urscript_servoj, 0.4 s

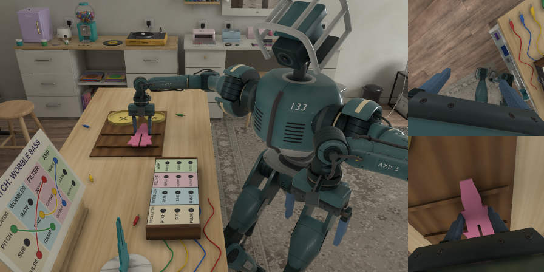R joints 115 127 -109 91 -93 88 100, 165 -643 49, 15 14 -98, -72 69 -1, 52. L joints 109 64 -90 118 105 -101 56, 377 268 234, 0 0 -100, 0 -100 0, 110. Torso joints 295. Base. Camera 979 487 787, -64 -59 -49, -69 73 2
servoj([2.0007, 2.2175, -1.9086, 1.5821, -1.6246, 1.5411, 1.7395]) # right
rq_move(135) # right
servoj([1.9018, 1.1171, -1.5732, 2.0615, 1.8413, -1.7611, 0.9700]) # left
rq_move(0) # left
set_torso([0.295])
set_base([0.000, 0.000, 0.0000])

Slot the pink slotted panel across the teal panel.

servoj([2.0045, 2.2146, -1.8548, 1.5936, -1.6236, 1.6004, 1.7508]) # right
rq_move(157) # right
servoj([1.8997, 1.1182, -1.5744, 2.0629, 1.8391, -1.7586, 0.9699]) # left
set_torso([0.296])
